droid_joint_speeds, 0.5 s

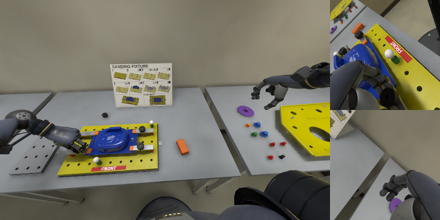R joints 136 109 -102 125 83 -90 21, 362 -469 303, 0 0 -100, 100 -9 0, 44, tips 15 17 124, 24 77 125, 6 76 125, -10 40 66, -21 39 60. L joints 63 65 -71 86 117 -82 -92, 461 332 83, 0 -1 -100, 30 95 -1, 27, tips 17 -26 124, 24 -69 125, 5 -66 125, -10 -43 56, -22 -42 51. Torso joints 737. Base. Head -14 46. Camera 129 -19 599, 67 -16 -72, -24 -97 0

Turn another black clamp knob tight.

[0.00, 0.00, 0.00, 0.00, 0.00, 0.00, 0.00, 0.54, 0.000, 0.000, 0.000, 0.000, 0.000, 0.000, 0.000, 0.000, 0.000, 0.000, 0.000, 0.000, 0.000, 0.000, 0.000, 0.01, 0.06, 0.03, 0.08, 0.00, 0.07, 0.19, 0.60, 0.006, 0.035, 0.005, 0.002, -0.025, 0.002, -0.001, -0.023, 0.002, 0.000, 0.001, 0.002, 0.000, 0.000, 0.000, 0.000, 0.000, 0.000, 0.000, 0.00, 0.00]
